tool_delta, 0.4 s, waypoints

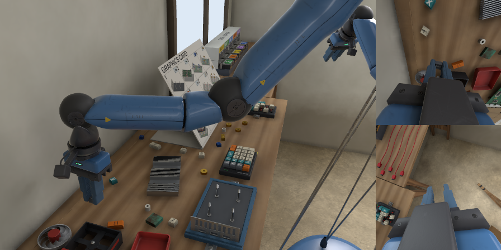R 598 372 1317, -10 82 56, 98 0 18, 28. L -225 503 593, -1 100 0, 91 0 -42, 17. Base. Camera 564, 0 47 88, 100 0 0

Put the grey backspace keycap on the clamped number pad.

R500500500 L642569483500500462495 B500500500
